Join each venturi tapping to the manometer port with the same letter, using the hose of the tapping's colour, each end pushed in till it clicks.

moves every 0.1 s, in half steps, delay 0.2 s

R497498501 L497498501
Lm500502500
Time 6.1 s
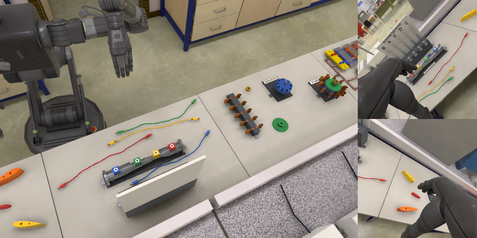C559 R360708365500600500523500403096t515488623i521606624m504606625r487607622l472604602e277666370 L456694424500600500477500597096t515512623i521394624m504394625r487393622l472396602e467703497

Li498500500m500519499r500511501l500502501
Li496500500m500544485r500542494l502524507
Li495500500m501555462r502563467l506554496
Lm502540457r503550448l507561468
Li498500500m502517470l505538455
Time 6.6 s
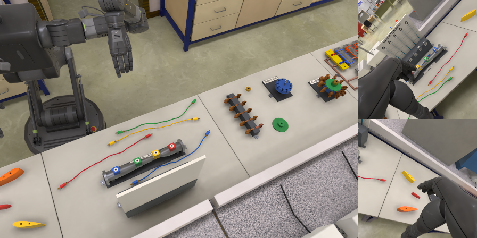C559 R360708365500600500523500403096t515488623i521606624m504606625r487607622l472604602e277666370 L456694424500600500477500597085t515512623i518395624m504429617r487424620l473412608e467703497

Lm501504488l501511465
Lm500501494l500500486
Lm500500495r500499495l501500495
Rm500498500 Ll501499497
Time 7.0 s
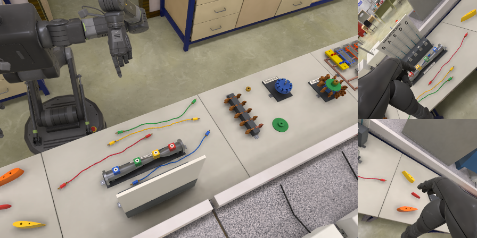C559 R360708365500600500523500403096t515488623i521606624m504606625r487607622l472604602e277666370 L456694424500600500477500597072t515512623i515395624m506456579r490460571l478462564e467703497

Ri498500500m500481499r500489501l500498501 Lr500500498l501500498
Ri496500500m500456485r500458494l502476507 Lr500500499l500499499
Ri495500500m502445462r502437467l506446496
Rm502460457r503450448l507439468
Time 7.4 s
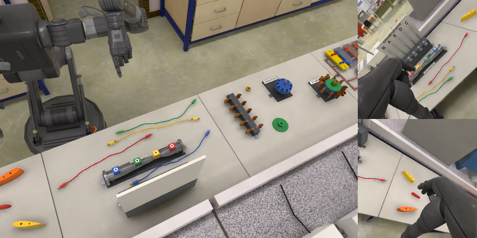C559 R360708365500600500523500403096t515488623i520606624m504593625r487599622l472602603e277666370 L456694424500600500477500597072t515512623i515394624m506456574r490460567l479462560e467703497

Ri498500500m502483469l505462455
Rl501489465
Rm500499494l500500486
Rm500500496r500501495l501500495
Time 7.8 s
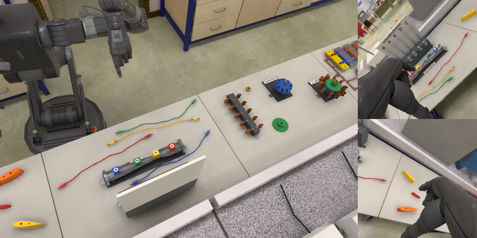C559 R360708365500600500523500403072t515488623i516605624m506544580r490539572l479537570e277666370 L456694424500600500477500597072t515512623i515394624m506456574r490460566l479461560e467703497

Rl501501497 B500502500
Rr500500498l501500498 B500506501
Rr500500499l500501499 B500512503
B501518505
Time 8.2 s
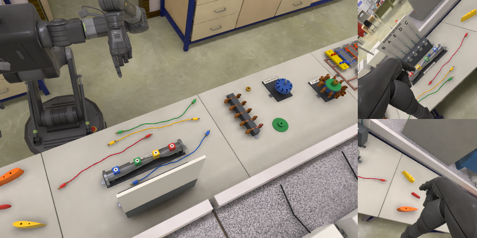C559 R360708365500600500523500403072t515488623i515605624m506544575r490540567l479538561e277666370 L456694424500600500477500597072t515512623i515394624m506456574r490460566l479461560e468703497

B501525506
B501530507
B501536508
B501540510
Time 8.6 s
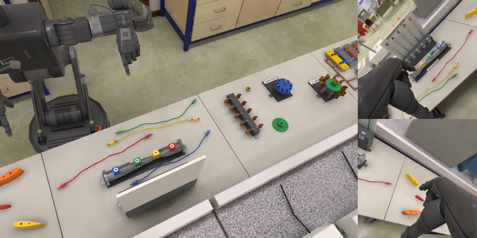C559 R371708367500600500524500403072t515488623i515606624m506544575r490540566l479539560e289666371 L467694428500600500476500597072t515512623i515394624m506456574r490460566l479461560e477703501

B501546511
B501550512
B501554512
B501557513
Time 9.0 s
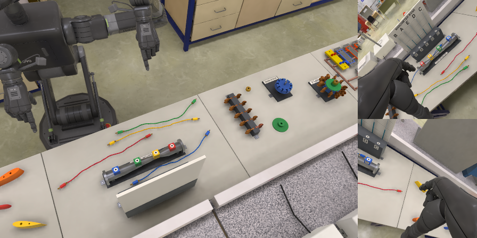C559 R389708371500600500527500404072t515488623i515605624m506544575r490540566l479539560e304666373 L483694435500600500473500596072t515512623i515394624m506456574r490460566l479461560e489703507

B501560514
B501562515
B501564515
B502566515
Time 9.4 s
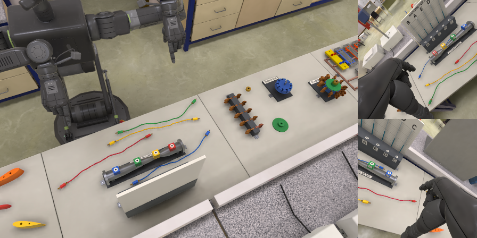C559 R417708379500600500531500405072t515488623i515605624m506544575r490540566l479539560e331666377 L508694446500600500470500595072t515512623i515394624m506456574r490460566l479461560e511703518

B502566515
B502567516
B501566516
B501564516
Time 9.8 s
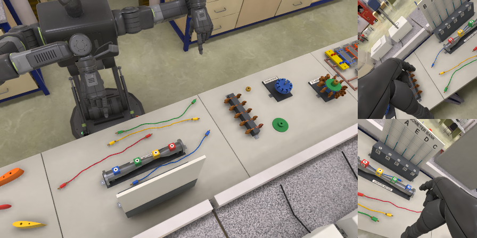C559 R448708389500600500535500406072t515488623i515606624m506544575r490540566l479539560e361666383 L536694459500600500465500594072t515512623i515394624m506456574r490460566l479461560e535703531

B501563515
B501560514
B501558513
B501554513
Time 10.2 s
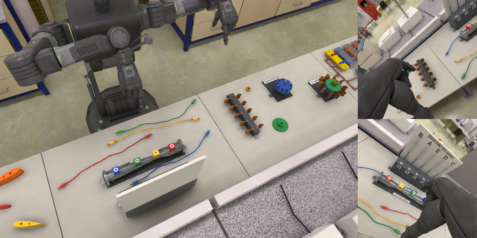C559 R477708400500600500539500408072t515488623i515606624m506544575r490540566l479539560e391666390 L562694474500600500461500592072t515512623i515394624m506456574r490460566l479461560e558703546

B501550512
B501546511
B501542510
B501536509
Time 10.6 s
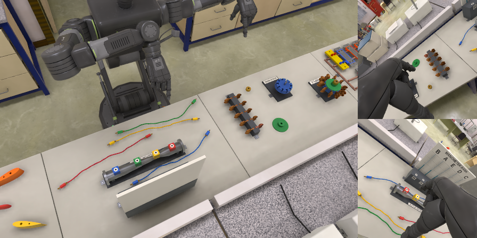C559 R502708410500600500542500409072t515488623i515606624m506544575r490540566l479539560e416666397 L584694487499600500458500591072t515512623i515394624m506456574r490460566l479461560e578703559

B501530507
B501525505
B501519504
B500513503
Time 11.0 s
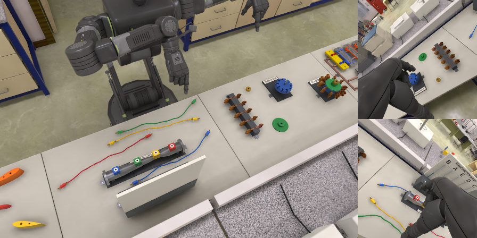C559 R518708417500600500544500410072t515488623i515606624m506544575r490540566l479539560e436666403 L599694497500600500456500590072t515512623i515394624m506456574r490460566l479461560e593703570

hold
hold
hold
hold
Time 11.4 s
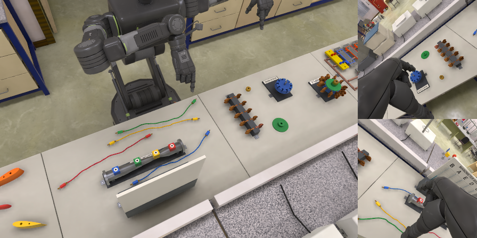C559 R522708419500600500545500411072t515488623i515606624m506544575r490540566l479539560e440666404 L602694499499600500455500589072t515512623i515394624m506456574r490460566l479461560e596703572

hold
hold
hold
hold
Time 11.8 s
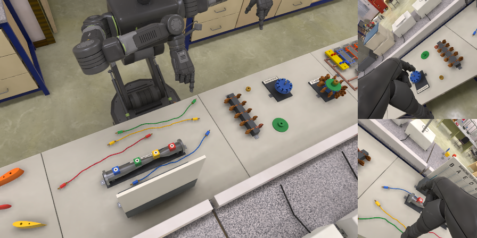C559 R522708419500600500545500411072t515488623i515606624m506544575r490540566l479539560e440666404 L601694499500600500455500589072t515512623i515394624m506456574r490460566l479461560e595703572

L496498498
L498502499499498502500
L502506501499496502500
L504508502500496504500
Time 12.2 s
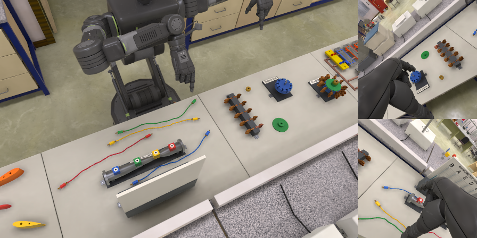C559 R522708419500600500545500411072t515488623i515606624m506544575r490540566l479539560e440666404 L602694499500600500455500589072t515512623i515394624m506456574r490460566l479461560e595703572

L504508500500496504500e503508499
L504510500500494504500e503512499
Re503502499 L507512499498492504500e500516500
L507514499499492506500e496514500
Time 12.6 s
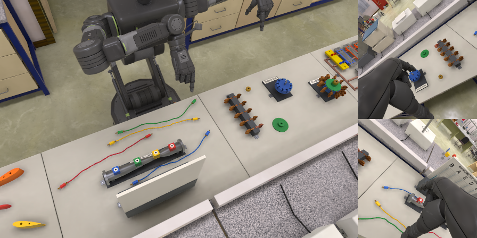C559 R522708419500600500545500411072t515488623i515606624m506544575r490540566l479539560e440666404 L603696499497600500452499588072t515512623i515394624m506456574r490460566l479461560e595704573

L507516499499492506500e496516503
L507520499498492508500e496518498
L508522497498492508500e496524503
L509524495498492510500e496520498
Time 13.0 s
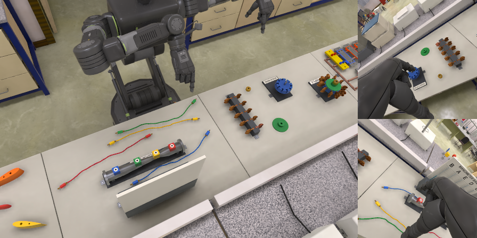C559 R522708419500600500545500411072t515488623i515606624m506544575r490540566l479539560e440667404 L604699499493600499448497585072t515512623i515394624m506456574r490460566l479461560e595706573

L510528493499492511500e497526501
L508530493499492511500e499528497
L507534490499490511500e499526493
L505532485499490511500e501528489
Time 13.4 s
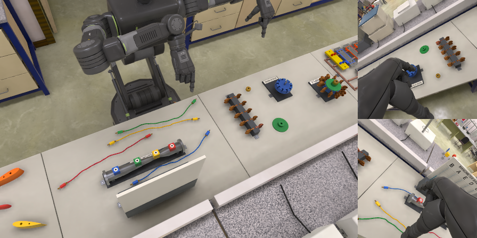C559 R522708419500600500545500411072t515488623i515606624m506544575r490540566l479539560e440666404 L606705498486599497444494582072t515512623i515394624m506456574r490460566l479461560e594711573

L502534481499492513500e501530489
L501540478499494513500e501534487
L500540476499494513500e502534486
L498538471499496513500e503534479
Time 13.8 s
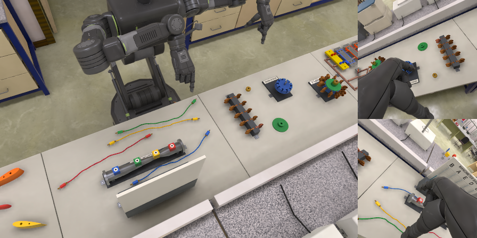C559 R522708419500600500545500411072t515488623i515606624m506544575r490540566l479539560e440666404 L607712495477597496440489579072t515512623i515394624m506456574r490460566l479461560e594716571

L494540466499496513500e505534471
L489538462499498513500e505534469
L484540457500498513500e507536466
L483538452500500513500e509530462
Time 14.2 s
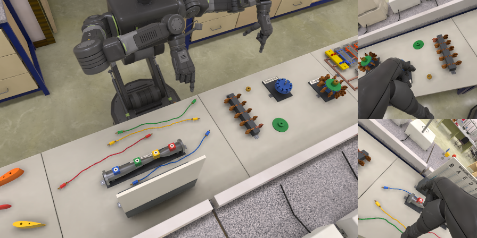C559 R522708419500600500545500411072t515488623i515606624m506544575r490540566l479539560e440666404 L607720488469595494438485577072t515512623i515394624m506456574r490460566l479461560e595722567

L479536446499502511500e510528460
L475534444500504509500e510526456
L470530442501504507500e510526450
L465528437501506507500e511522443
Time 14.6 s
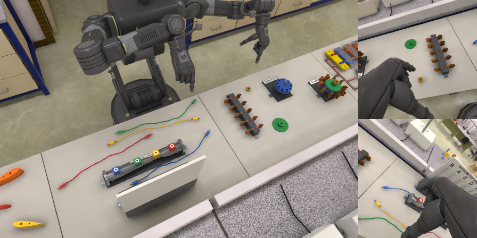C559 R522708419500600500545500411072t515488623i515606624m506544575r490540566l479539560e440667404 L603728479461592495440479578072t515512623i515394624m506456574r490460566l479461560e597728560

L462526436502506505500e512516446
L460522435503508504500e513512444
L455518435504508502500e513506440
L453516436503510499500e511504439
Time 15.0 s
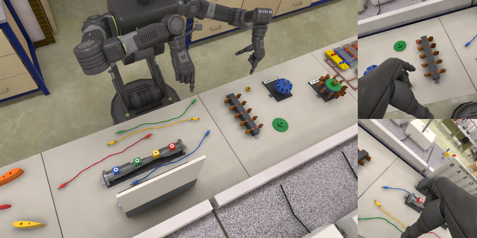C559 R522708419500600500545500411072t515488623i515606624m506544575r490540566l479539560e440667404 L597734467457590498445475579072t515512623i515394624m506456574r490460566l479461560e599732550

L452512438504510497500e513496440
L450510441505510494500e513490440
L449508443506510492500e513484440
L450504446505510489500e512478442
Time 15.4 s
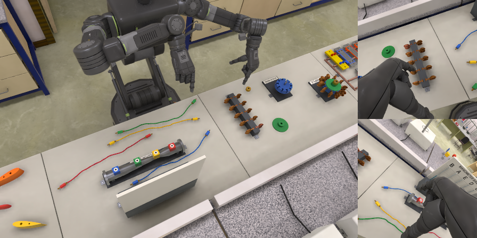C559 R522708419500600500545500411072t515488623i515606624m506544575r490540566l479539560e440667404 L588737454458591504450473582072t515512623i515394624m506456574r490460566l479461560e602732538

L453504449503510488500e510474445
L456502453504510486500e510468445
L458502458505510485500e507464446
L462502463506508483500e507460448
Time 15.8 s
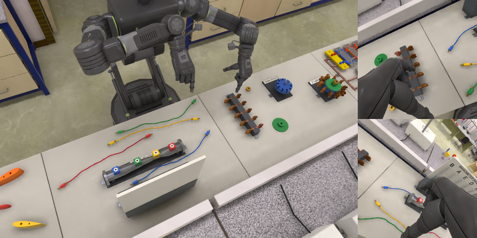C559 R522708419500600500545500411072t515488623i515606624m506544575r490540566l479539560e440667404 L579739444465593510454473585072t515512623i515394624m506456574r490460566l479461560e604728526

L467502467505506480500e506456454
L472500469504506478500e505454456
L477500474504506478500e503452460
L481500478504504478500e502450463
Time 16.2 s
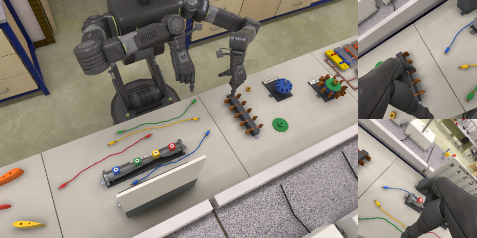C559 R522708419500600500545500411072t515488623i515606624m506544575r490540566l479539560e440667404 L573740437478596516455476586072t515512623i515394624m506456574r490460566l479461560e605721516

L489498482504502478500e500448467
L494496484503502475500e498448471
L498496486503502475500e498448475
L503496488502500477500e497448479
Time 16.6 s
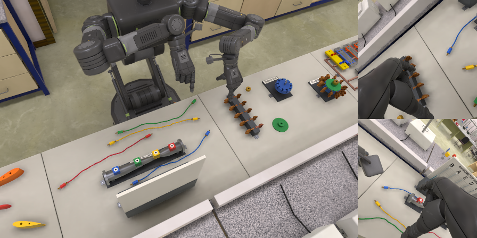C559 R522708419500600500545500411072t515488623i515606624m506544575r490540566l479539560e440667404 L571740432493598519454480587072t515512623i515394624m506456574r490460566l479461560e606711508

L507496490502500477500e496450480
L510494493502498477500e493452481
L513492495501498478500e493456486
L515490496500498480500e493456490
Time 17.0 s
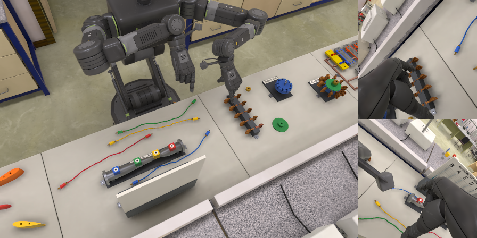C559 R522708419500600500545500411072t515488623i515606624m506544575r490540566l479539560e440667404 L572740430509597520452486586072t515512623i515394624m506456574r490460566l479461560e605701503

L516492499502498481500e494458493
L518490499502498481500e493460492
L520488500501496483500e492462494
L517488501500496485500e495470497
